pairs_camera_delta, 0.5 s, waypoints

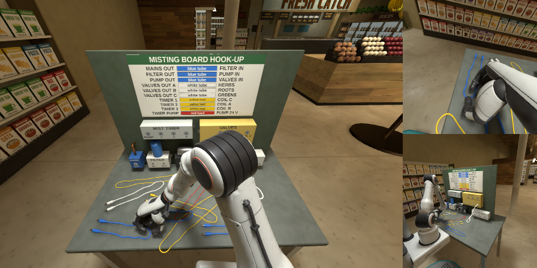R -243 462 686, -6 97 23, -98 -9 15, 11, tips 25 43 155, 25 90 157, 9 62 105, -14 57 94, -31 56 85. Base. Camera 1584, 0 -81 -59

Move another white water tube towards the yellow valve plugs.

position x=+12 y=-58 z=+3 rotation rx=-21.9 ry=+27.0 rz=+0.5 grip=-1 thumb thumb_x=+0 thumb_y=+0 thumb_z=+0 index index_x=+0 index_y=+0 index_z=+0 middle middle_x=+0 middle_y=+0 middle_z=+0 ring ring_x=+0 ring_y=+0 ring_z=-1 little little_x=+0 little_y=+0 little_z=+0 | base forward=+0 left=+0 turn_left=+0.0
